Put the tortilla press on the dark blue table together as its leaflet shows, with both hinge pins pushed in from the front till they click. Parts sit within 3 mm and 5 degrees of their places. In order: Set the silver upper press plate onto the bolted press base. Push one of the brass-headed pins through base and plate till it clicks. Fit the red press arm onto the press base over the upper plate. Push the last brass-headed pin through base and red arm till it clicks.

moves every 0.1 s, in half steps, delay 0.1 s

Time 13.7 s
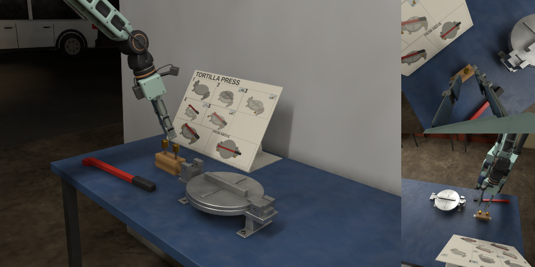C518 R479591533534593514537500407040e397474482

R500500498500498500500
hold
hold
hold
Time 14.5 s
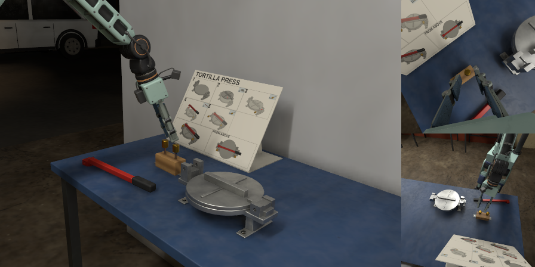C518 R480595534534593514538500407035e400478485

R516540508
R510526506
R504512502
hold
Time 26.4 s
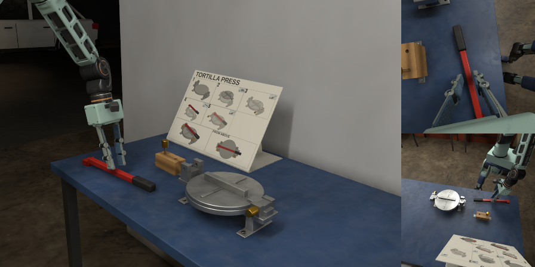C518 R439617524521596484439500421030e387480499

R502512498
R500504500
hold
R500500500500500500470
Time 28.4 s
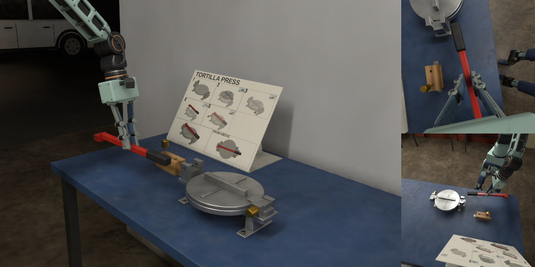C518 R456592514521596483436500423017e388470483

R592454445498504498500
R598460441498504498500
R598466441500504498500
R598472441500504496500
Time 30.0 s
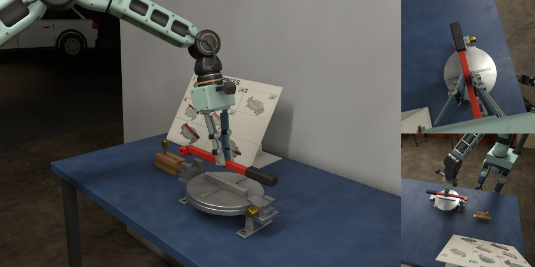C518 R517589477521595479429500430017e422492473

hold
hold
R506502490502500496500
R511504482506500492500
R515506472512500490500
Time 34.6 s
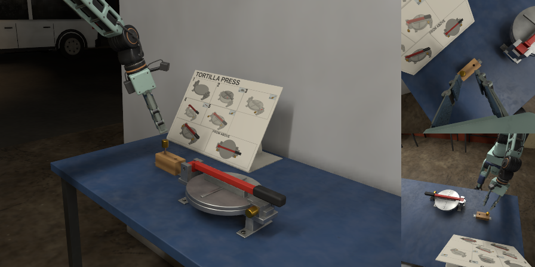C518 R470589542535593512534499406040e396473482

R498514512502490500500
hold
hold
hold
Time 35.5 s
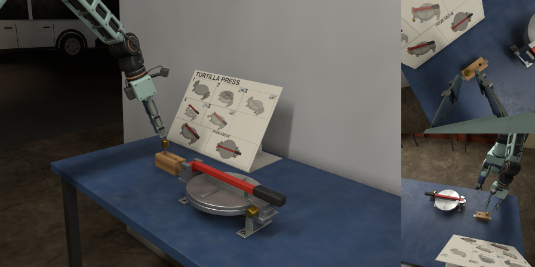C518 R471595544534593514538500407036e400477484

R516538506
R510526504
R504512504
hold
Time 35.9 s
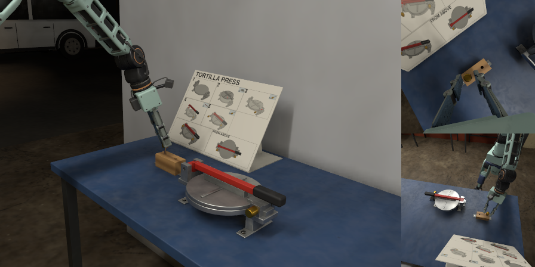C518 R474603545534593514538500407034e403481487

hold
R500500498500502500466
hold
hold
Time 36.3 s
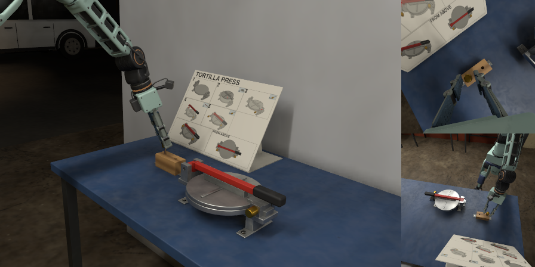C518 R474603545535593514537500407029e403481487

hold
hold
hold
hold
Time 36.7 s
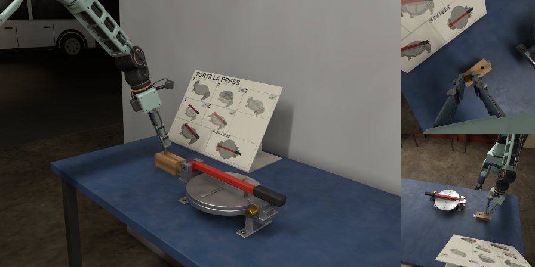C518 R474603545535593514537500407020e403481488

hold
R500492500
R500480500e500492484
R500460500
R500446500500500502500
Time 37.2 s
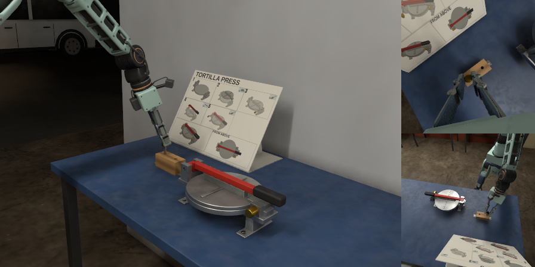C518 R474600545535593514537500407020e402479485

R498438496506508508500
R500442488514522516500
R495460468527538527500
R490480448535550537500
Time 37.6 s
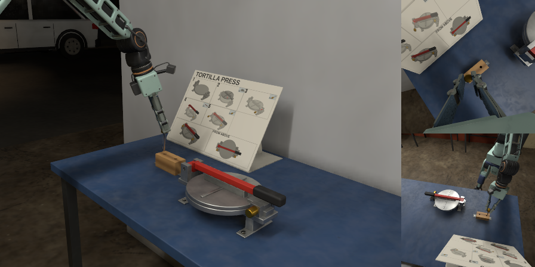C518 R473587542526595519520514403020e402475475

R490494432539554543500
R490500426539556545500
R490504424539558543500
R488506422539558543500
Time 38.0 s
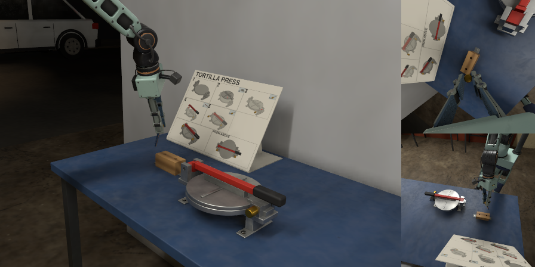C518 R471586529510592537478538410020e406473456

R488508422539556543500
R490510420539556545500
R492512420539558545500
R492514420539556543500
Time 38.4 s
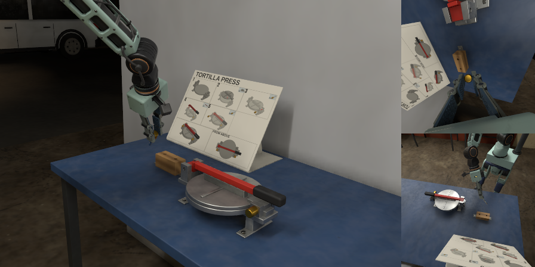C518 R469588512503580560431545443020e408475435

R494516422539556543500
R496516422537556543500
R496518426537554541500
R496520426537556541500
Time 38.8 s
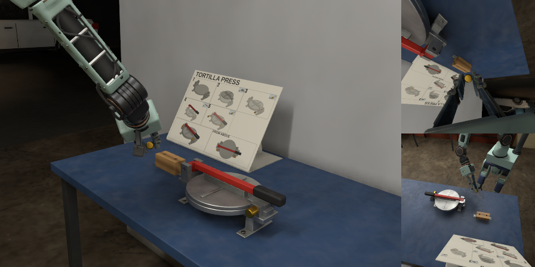C518 R468591494510561578404527491020e408482414

R500520430537556541500e485546408
R502522432537556543500
R504524438539556543500
R508528446537554541500
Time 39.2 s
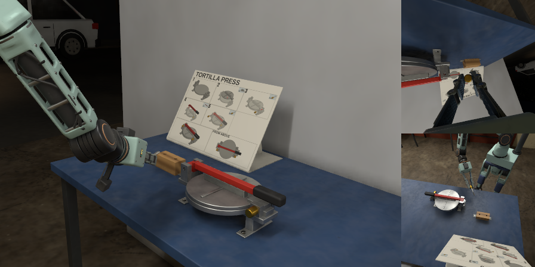C518 R468596477532541585410486541020e405493396

R517530459535552539500
R521530475531548537500
R520524493523534527500
R514516504512520516500
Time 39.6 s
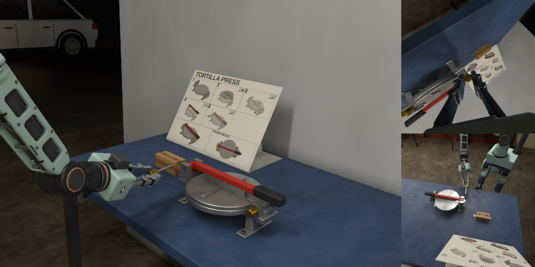C518 R472602471550533580434455560020e404504386

R508508504506510506500
R502502502
R500500500500500500500
hold
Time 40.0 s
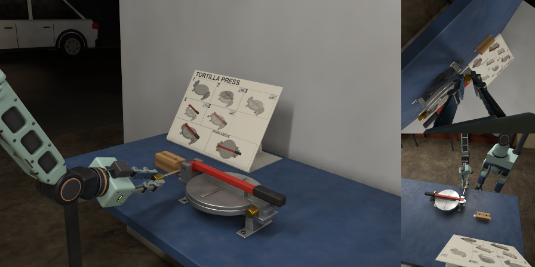C518 R474604472554531578440449562020e405506385

hold
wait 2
R502500504
R506502508
R510502510
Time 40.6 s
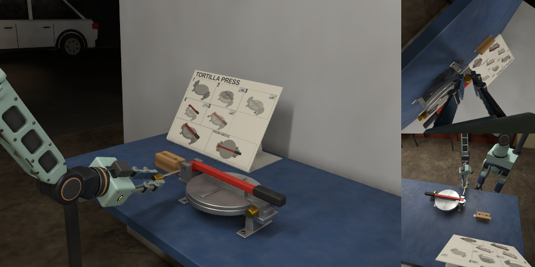C518 R474604473554532578440449562020e405506385

R512500512
R512500514
R510500514
R508500510
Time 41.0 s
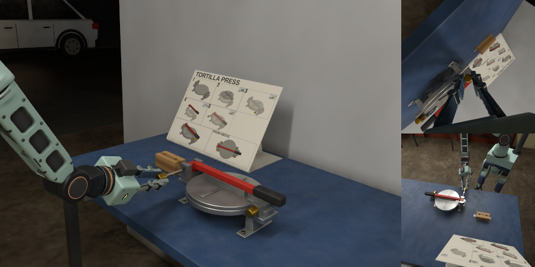C518 R477604475554532578440450562020e408507386

R506500506
R504500504
hold
hold
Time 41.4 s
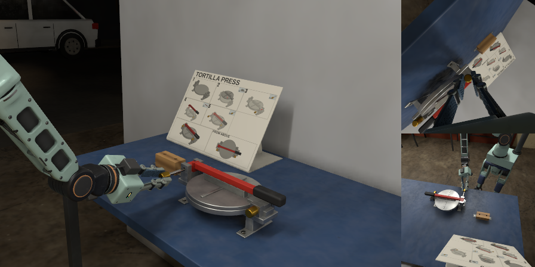C518 R478604476554532578440450562020e408508387

hold
R508500508
R519500517
R527500525e518512509
R531500529e520514511
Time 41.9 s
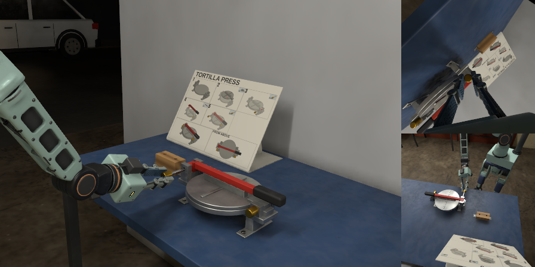C518 R481604479554532578440449562020e411509388

R533498529
R535498531500500498500
R531500531
R523500523
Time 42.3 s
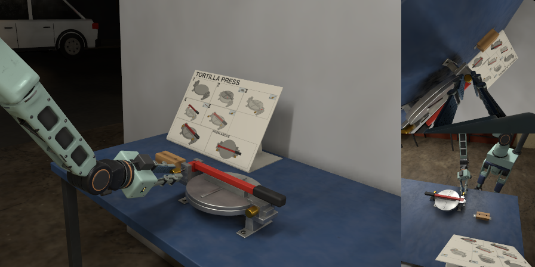C518 R486604484553532578439450562020e415511391

R517500518
R514500514
R510500510
hold
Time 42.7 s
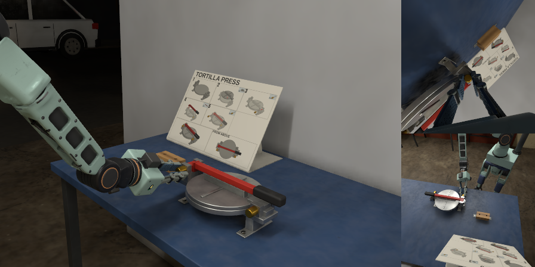C518 R488604486554532578439450562020e416511392

hold
R504500506
R502500502500500500510
hold
R500500500
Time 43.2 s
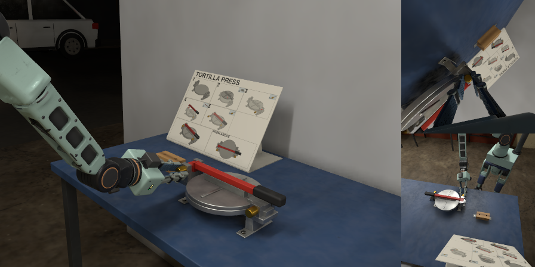C518 R488604487554532578439450562031e416511392

hold
hold
R494500494
R486498486500500500539
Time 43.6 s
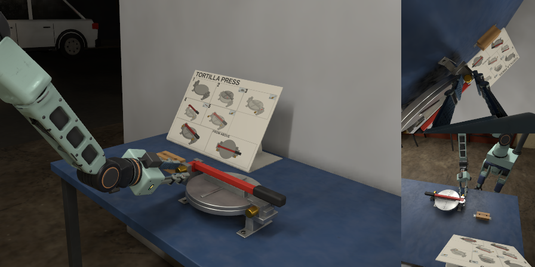C518 R488604486554532578439450562031e416511392

R473494475
R465486467
R463462463
R465438467e444436494
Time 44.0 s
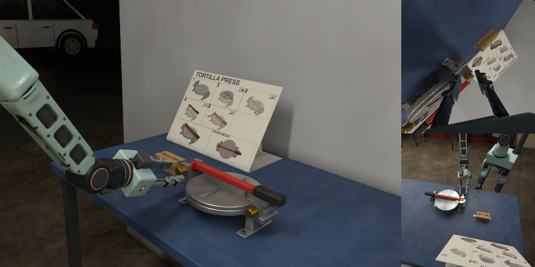C518 R482601480554532578440450562055e409505389

R469430473
R475432477
R484450484
R490468490
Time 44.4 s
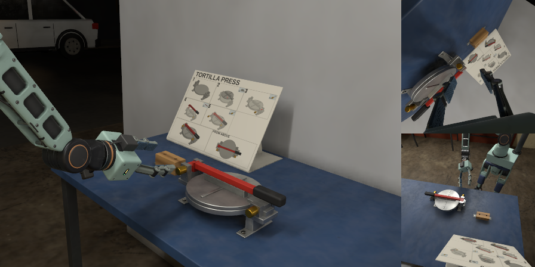C518 R476587474554532578440450562070e397490392

R496486496
hold
hold
hold
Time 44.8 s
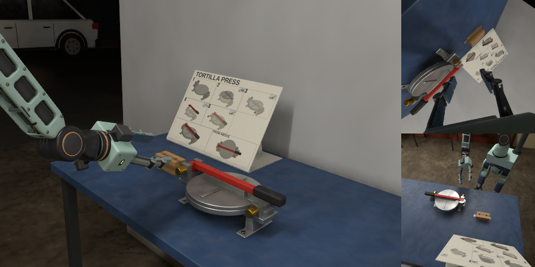C518 R474584474553532578439450562070e396489392

hold
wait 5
R500498500
hold
R500500500
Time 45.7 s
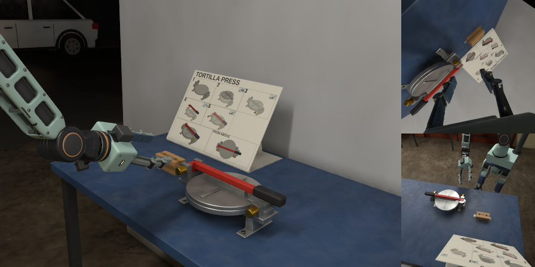C518 R475584473553532578439450562070e396489392

hold
hold
hold
hold
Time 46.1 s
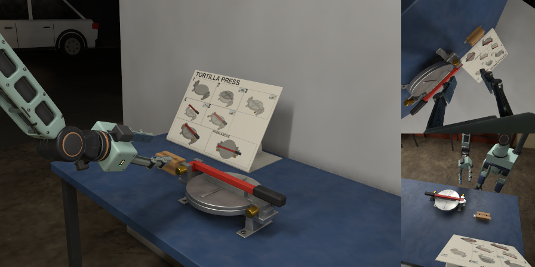C518 R475584473553532578439450562070e396489392

done
